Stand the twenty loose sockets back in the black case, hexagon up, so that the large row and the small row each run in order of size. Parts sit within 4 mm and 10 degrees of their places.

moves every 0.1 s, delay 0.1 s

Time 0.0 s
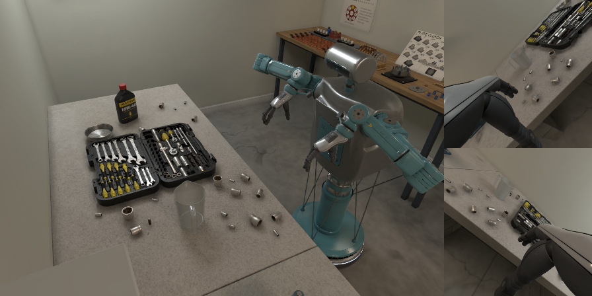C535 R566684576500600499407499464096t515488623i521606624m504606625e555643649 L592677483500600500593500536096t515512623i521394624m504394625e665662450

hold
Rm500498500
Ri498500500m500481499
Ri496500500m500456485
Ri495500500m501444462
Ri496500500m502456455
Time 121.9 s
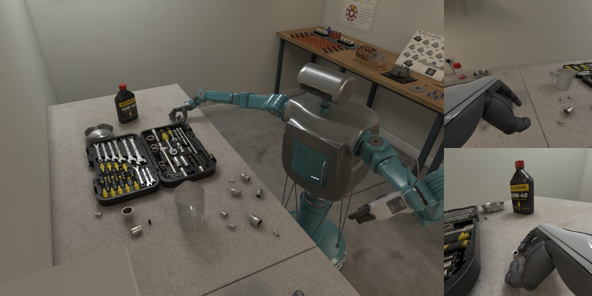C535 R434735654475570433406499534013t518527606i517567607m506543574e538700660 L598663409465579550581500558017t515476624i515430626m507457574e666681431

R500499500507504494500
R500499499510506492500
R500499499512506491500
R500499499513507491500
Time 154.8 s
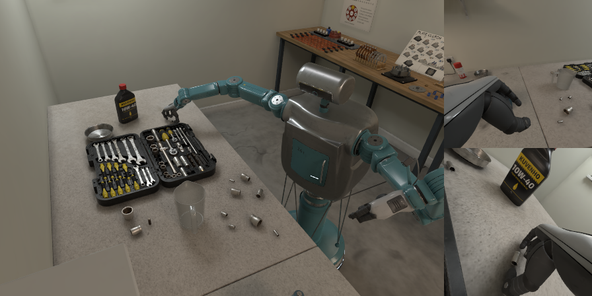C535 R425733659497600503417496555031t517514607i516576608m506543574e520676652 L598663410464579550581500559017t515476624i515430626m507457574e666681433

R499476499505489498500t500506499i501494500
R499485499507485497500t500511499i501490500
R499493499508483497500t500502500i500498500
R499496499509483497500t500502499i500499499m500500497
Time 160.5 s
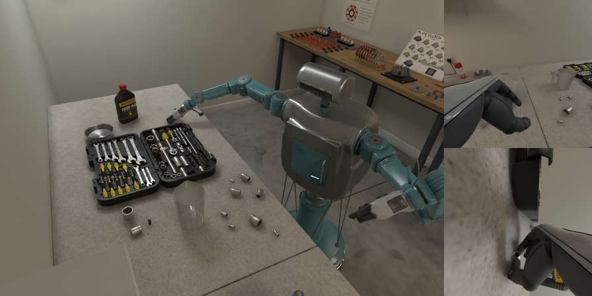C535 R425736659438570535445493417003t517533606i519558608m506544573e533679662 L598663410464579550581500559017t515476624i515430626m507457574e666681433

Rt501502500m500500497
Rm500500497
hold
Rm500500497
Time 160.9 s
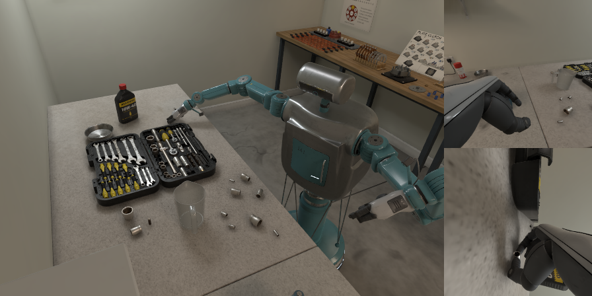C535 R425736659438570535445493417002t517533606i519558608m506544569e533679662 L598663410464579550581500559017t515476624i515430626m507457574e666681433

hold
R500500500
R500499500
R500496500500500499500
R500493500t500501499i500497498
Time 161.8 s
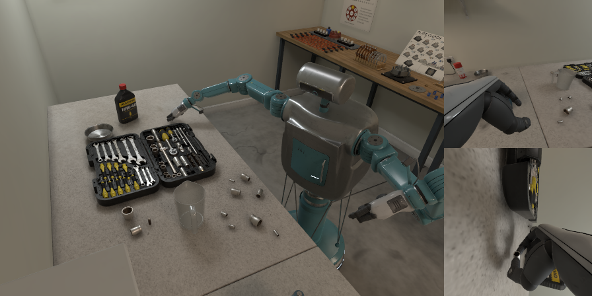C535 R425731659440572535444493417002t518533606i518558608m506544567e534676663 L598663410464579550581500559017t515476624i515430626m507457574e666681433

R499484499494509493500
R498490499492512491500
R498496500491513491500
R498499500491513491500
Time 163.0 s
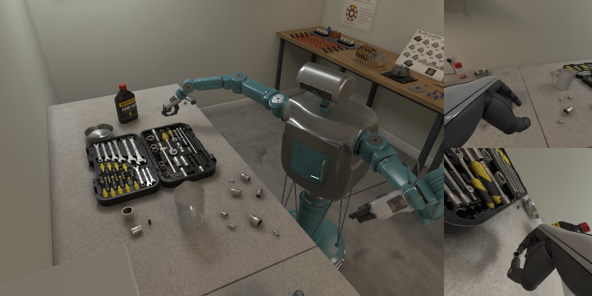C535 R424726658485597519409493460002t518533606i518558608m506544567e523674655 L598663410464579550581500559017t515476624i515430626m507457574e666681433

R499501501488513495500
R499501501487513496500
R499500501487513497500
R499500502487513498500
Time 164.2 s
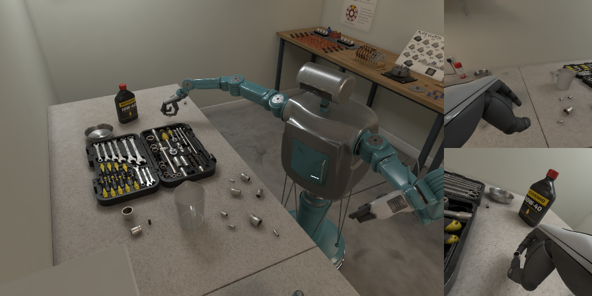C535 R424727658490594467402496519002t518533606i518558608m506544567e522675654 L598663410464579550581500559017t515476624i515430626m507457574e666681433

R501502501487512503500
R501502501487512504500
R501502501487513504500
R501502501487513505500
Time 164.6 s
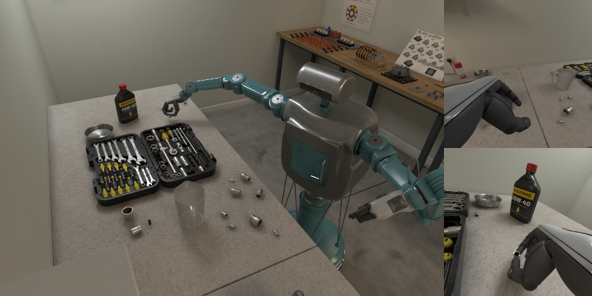C535 R424727658478585452407497537002t518533606i518558608m506544567e526673657 L598663410464579550581500559017t515476624i515430626m507457574e666681433

R502504501489511505500
R502505501492508504500
R501506500494506503500e506504504
R500507500496505502500e504507503
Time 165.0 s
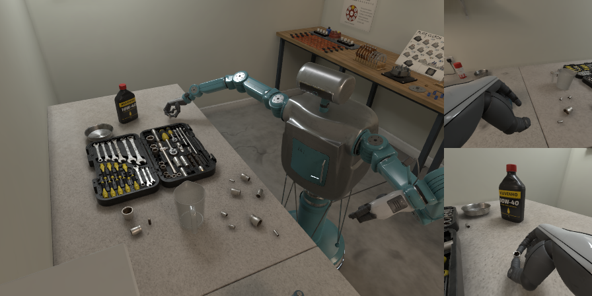C535 R424729658466576445414498551002t518533606i518558608m506544567e530673660 L598663410464579550581500559017t515476624i515430626m507457574e666681433

R500508500497504502500e503506502
R500509500498503501500e501506501
R501508500498502501500
R500507500
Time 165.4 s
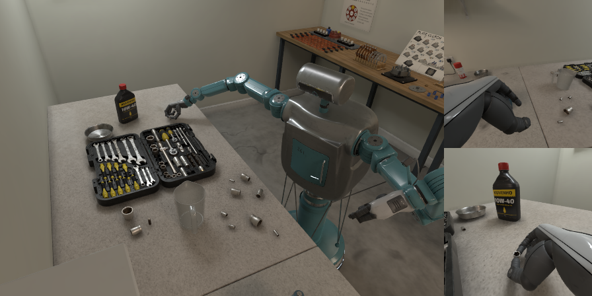C535 R424732658461572443417499555002t518533606i518558608m506544567e530676661 L598663410464579550581500559017t515476624i515430626m507457574e666681433

R500505500499501501500
R500504500
hold
R500501500
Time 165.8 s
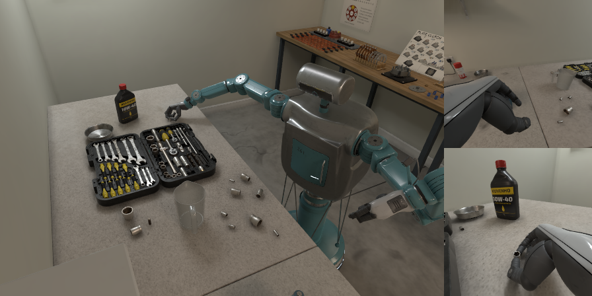C535 R424734658460571443417499556002t518533606i518558608m506544567e531677661 L598663410464579550581500559017t515476624i515430626m507457574e666681433

hold
hold
Rm500500501
Rt499500500i500499500m500500501
Rt500499500i500501500m500500499
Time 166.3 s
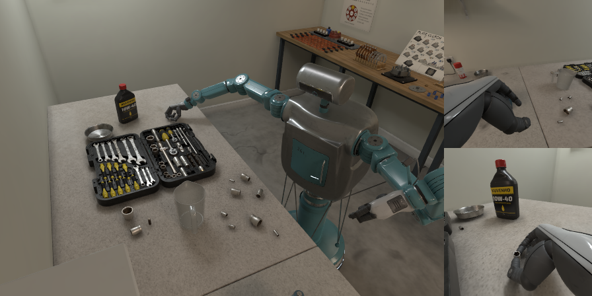C535 R424734658460571443417499556003t517533606i518558608m506543568e530677661 L598663410464579550581500559017t515476624i515430626m507457574e666681433

Rt500498500m500500499
Rt501498500i500502500
Rt500497500i499503499
Rt500494500i499507500m500500502
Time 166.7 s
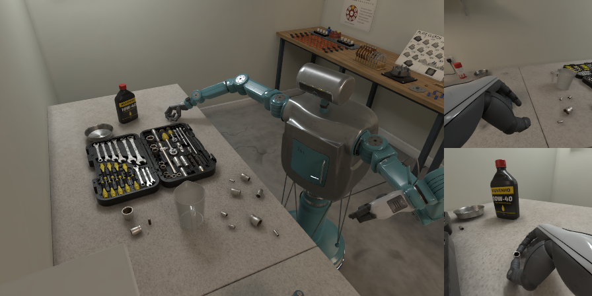C535 R424734658460571443417499556006t518531606i518560608m506544567e530677661 L598663410464579550581500559017t515476624i515430626m507457574e666681433

Rt499494501i499508500m500500504
Rt499497500i499506500m500500505
Rt500499500m500500505
hold
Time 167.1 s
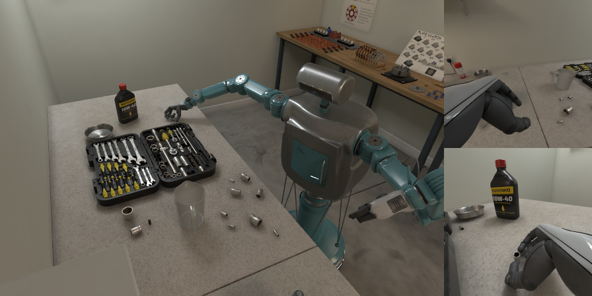C535 R424734658460571443417499556015t517526607i517568608m506543572e530677661 L598663410464579550581500559017t515476624i515430626m507457574e666681433

Rm500500502
hold
R500500500503499499500m500500501
R500500500506497497500
R500500499510495496500
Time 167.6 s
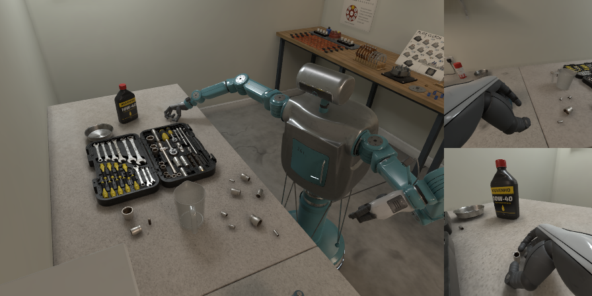C535 R424734658461573444417498555015t517526607i517568608m506543574e530676660 L598663410464579550581500559017t515476624i515430626m507457574e666681433

R499499499512494495500
R499499499514493495500
R499499500515493495500
R500499499515493494500
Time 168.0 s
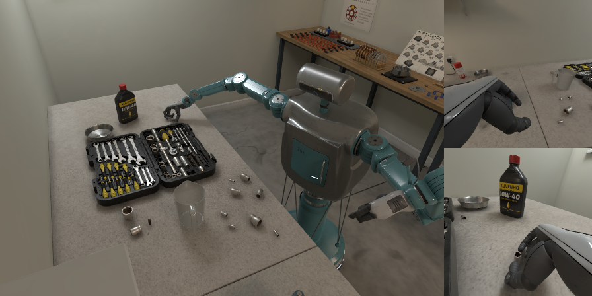C535 R424734658471585456412494547015t517526606i517568608m506543574e527673658 L598663410464579550581500559017t515476624i515430626m507457574e666681433

R500499499515493494500
R499499499516492494500
R499499500516492494500
R500499500515493494500
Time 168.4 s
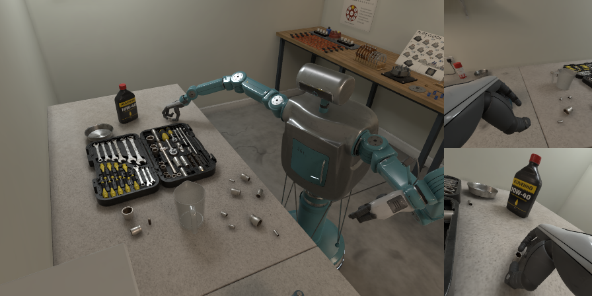C535 R424734658482595474407492535015t517526606i517568608m506543574e525672656 L598663410464579550581500559017t515476624i515430626m507457574e666681433

R500499499515493494500
R499500499516493494500
R499500499516493494500
R500500499515492494500
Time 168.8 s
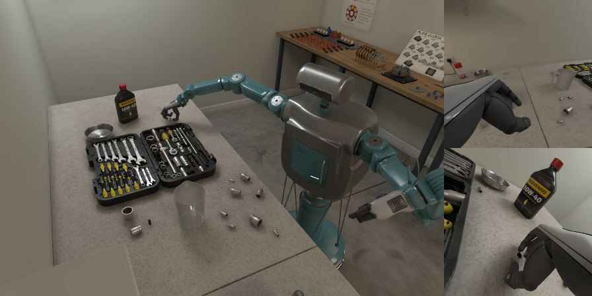C535 R425734659492600495403494524015t517526606i517568608m506543574e522673654 L598663410464579550581500559017t515476624i515430626m507457574e666681433

R500499499515492494500
R499499500515493495500
R499500499513494495500
R500500499511495496500
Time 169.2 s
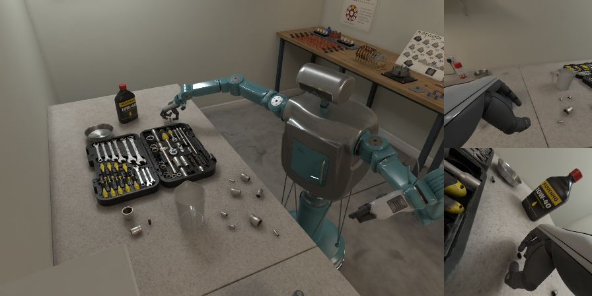C535 R425734660499599516401497513015t517526606i517568608m506543574e520675652 L598663410464579550581500559017t515476624i515430626m507457574e666681433

R500499499509496497500
hold
R500500500501499499500
R500500500
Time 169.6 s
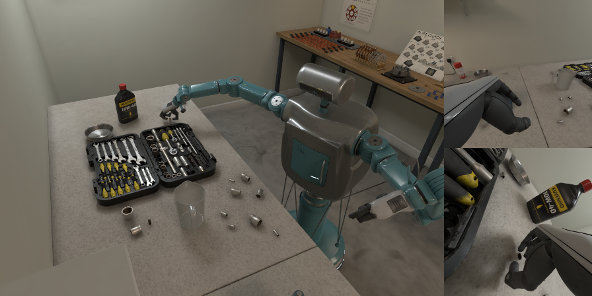C535 R425733660502597526400500508015t517526606i517568608m506543574e519676651 L598663410464579550581500559017t515476624i515430626m507457574e666681433

R500500500500500500500
hold
hold
R499500501
R499501501t500503500i500497500
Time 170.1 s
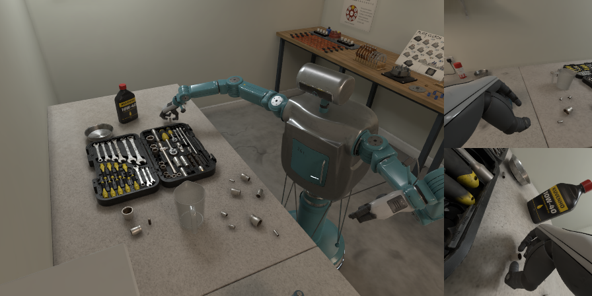C535 R425733660502597526400500508015t517526606i517568608m506543574e519676651 L598663410464579550581500559017t515476624i515430626m507457574e666681433

Rt501505500i501494500
Rt500505500
Ri501494500
Ri501494500
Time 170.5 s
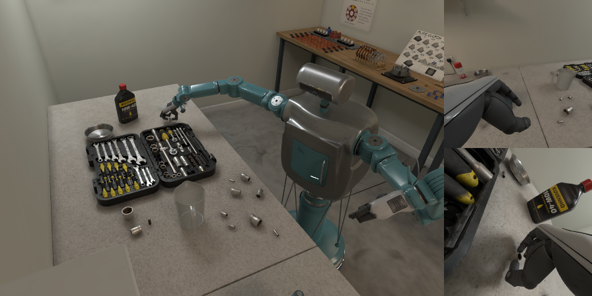C535 R424734660502597526400500508008t518530607i518563608m506543574e519676651 L598663410464579550581500559017t515476624i515430626m507457574e666681433

Rt500501500i500494500
Rt500502500i500494500
Rt500503500i500497500
Rt500501499i500498498m500500499
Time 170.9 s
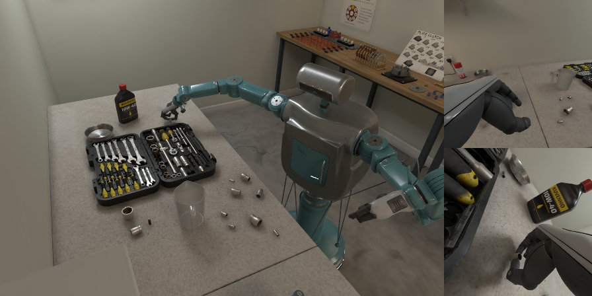C535 R424734660502597526400500508004t517531607i518557609m506543574e519676651 L598663410464579550581500559017t515476624i515430626m507457574e666681433

Rt501502498i501497497m500500497
hold
Rt501504498i501495498m500500497
Rt500503499m500500497
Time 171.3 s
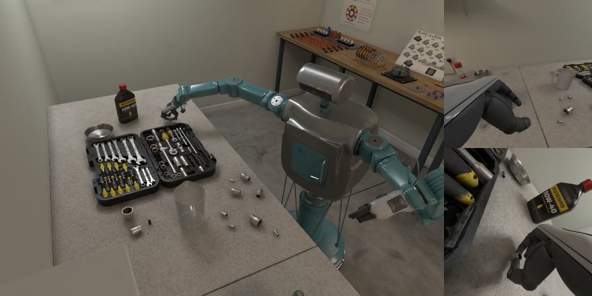C535 R424734660502597526400500508003t518532606i519557608m507543572e519676651 L598663410464579550581500559017t515476624i515430626m507457574e666681433

Rm500500497
Rm500500497
hold
R499499500m500500497
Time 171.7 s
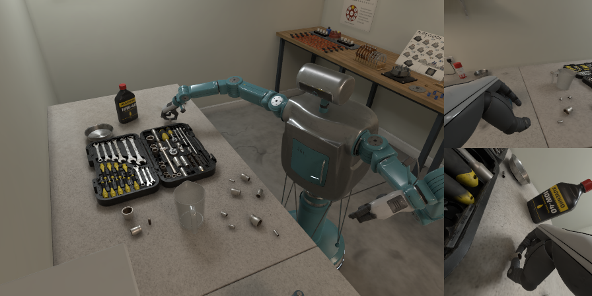C535 R424734660502597526400500508002t518533606i519557608m507543568e519676651 L598663410464579550581500559017t515476624i515430626m507457574e666681433

R500498500
R500496499
R501494499501500500500m500501498
R501492499
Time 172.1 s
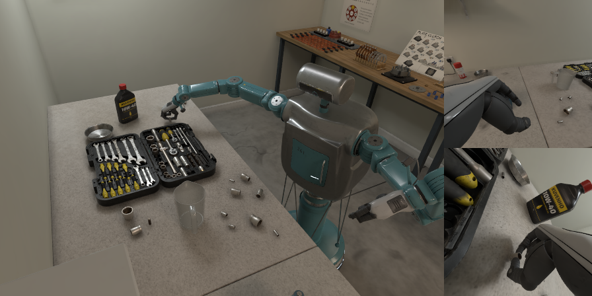C535 R424732660502597526400500508002t518533606i519557608m507544565e519676651 L598663410464579550581500559017t515476624i515430626m507457574e666681433

R501489498501499500500
R503484495502498500500
R506480491503498500500
R511478482506496500500
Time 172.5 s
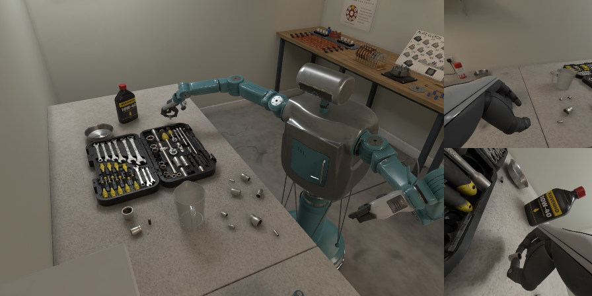C535 R426726658501596529400500506003t518533606i519557608m507544564e521674653 L598663410464579550581500559017t515476624i515430626m507457574e666681433

R518479471511492501500e512491511
R523482463514490501500
R525487461515489502500
R523493464514490502500
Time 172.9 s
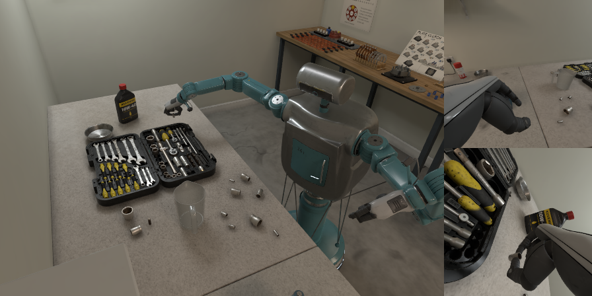C535 R434718645494589546400497492003t518533606i519557608m507544564e526670657 L598663410464579550581500559017t515476624i515430626m507457574e666681433

R519499471511492501500
R514504478508494501500
R510509484506496501500
R507511489504497500500
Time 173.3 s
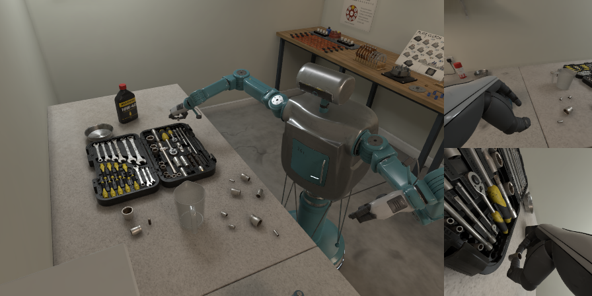C535 R441718635487582556402496483003t518533606i519557608m507544564e527669658 L598663410464579550581500559017t515476624i515430626m507457574e666681433

R505511492503498500500
R503508496
R501504498
hold
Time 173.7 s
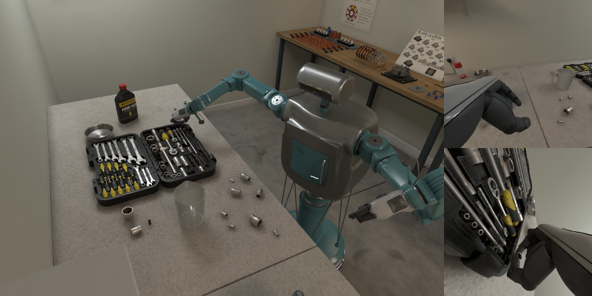C535 R442722633485580558402496481003t518533606i519557608m507544564e527669657 L598663410464579550581500559017t515476624i515430626m507457574e666681433

hold
hold
R500502500500499500500
R500505500501499500500
R500506501501499500500
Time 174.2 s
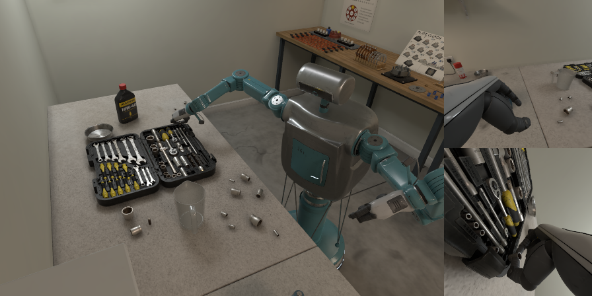C535 R442723633485580559402496480003t518533606i519557608m507544564e526669657 L598663410464579550581500559017t515476624i515430626m507457574e666681433

R499506501
R499504501
R500503500
R501503499
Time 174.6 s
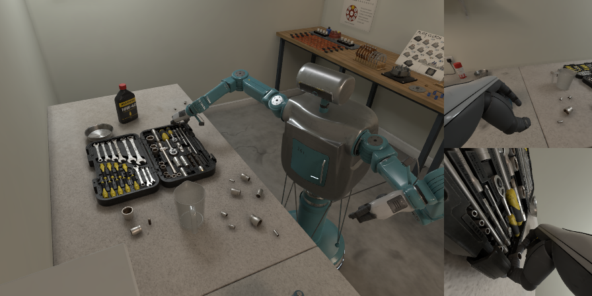C535 R442725633485579559402496479003t518533606i519557608m507544564e526669657 L598663410464579550581500559017t515476624i515430626m507457574e666681433

hold
R500502499499500500500
R500501499498500500500
R500501500496500500500
